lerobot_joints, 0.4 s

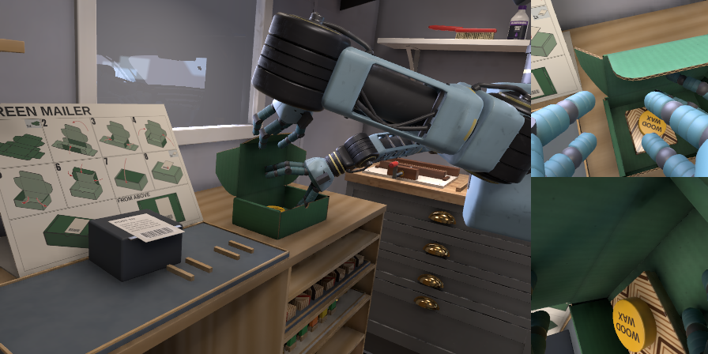R joints 72 45 -89 115 -151 46 49, 553 -34 954, 69 44 -57, -39 -44 -81, 112, tips 19 -69 130, 19 69 130, -19 61 134, -19 -66 131. L joints 110 47 -95 122 -112 69 -25, 522 90 1108, 67 -20 -71, -29 -96 0, 36, tips 19 26 131, 19 -26 131, -19 -26 131, -19 26 131. Torso joints 692. Base. Camera 6 844 1226, 55 -80 -22, -81 -58 8
{"right_j1.pos": 72.2, "right_j2.pos": 44.7, "right_j3.pos": -89.1, "right_j4.pos": 114.7, "right_j5.pos": -151.1, "right_j6.pos": 45.9, "right_j7.pos": 49.2, "right_grip.pos": 100, "right_thumb_x.pos": 19.5, "right_thumb_y.pos": -68.7, "right_thumb_z.pos": 129.9, "right_index_x.pos": 18.6, "right_index_y.pos": 69.0, "right_index_z.pos": 130.0, "right_middle_x.pos": -18.6, "right_middle_y.pos": 60.5, "right_middle_z.pos": 133.5, "right_ring_x.pos": -18.6, "right_ring_y.pos": -65.9, "right_ring_z.pos": 131.3, "left_j1.pos": 110.3, "left_j2.pos": 47.3, "left_j3.pos": -94.9, "left_j4.pos": 121.8, "left_j5.pos": -112.4, "left_j6.pos": 68.8, "left_j7.pos": -25.3, "left_grip.pos": 32, "left_thumb_x.pos": 18.5, "left_thumb_y.pos": 26.2, "left_thumb_z.pos": 131.2, "left_index_x.pos": 18.6, "left_index_y.pos": -25.9, "left_index_z.pos": 131.0, "left_middle_x.pos": -18.6, "left_middle_y.pos": -26.3, "left_middle_z.pos": 130.9, "left_ring_x.pos": -18.6, "left_ring_y.pos": 26.2, "left_ring_z.pos": 131.1, "t1.pos": 691.7, "forward.pos": 0.0, "left.pos": 0.0, "turn_left.pos": 0.0}

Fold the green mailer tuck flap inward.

{"right_j1.pos": 71.1, "right_j2.pos": 44.5, "right_j3.pos": -89.7, "right_j4.pos": 113.8, "right_j5.pos": -152.6, "right_j6.pos": 45.2, "right_j7.pos": 49.6, "right_grip.pos": 100, "right_thumb_x.pos": 18.1, "right_thumb_y.pos": -66.2, "right_thumb_z.pos": 131.2, "right_index_x.pos": 18.6, "right_index_y.pos": 69.0, "right_index_z.pos": 129.5, "right_middle_x.pos": -18.6, "right_middle_y.pos": 101.7, "right_middle_z.pos": 104.5, "right_ring_x.pos": -18.6, "right_ring_y.pos": -65.8, "right_ring_z.pos": 131.3, "left_j1.pos": 98.9, "left_j2.pos": 61.4, "left_j3.pos": -89.3, "left_j4.pos": 101.8, "left_j5.pos": -71.6, "left_j6.pos": 55.4, "left_j7.pos": -105.7, "left_grip.pos": 32, "left_thumb_x.pos": 18.5, "left_thumb_y.pos": 25.6, "left_thumb_z.pos": 131.3, "left_index_x.pos": 18.6, "left_index_y.pos": -26.2, "left_index_z.pos": 131.0, "left_middle_x.pos": -18.6, "left_middle_y.pos": -26.0, "left_middle_z.pos": 131.3, "left_ring_x.pos": -18.6, "left_ring_y.pos": 26.1, "left_ring_z.pos": 131.2, "t1.pos": 690.8, "forward.pos": -0.2, "left.pos": -0.2, "turn_left.pos": 0.0}
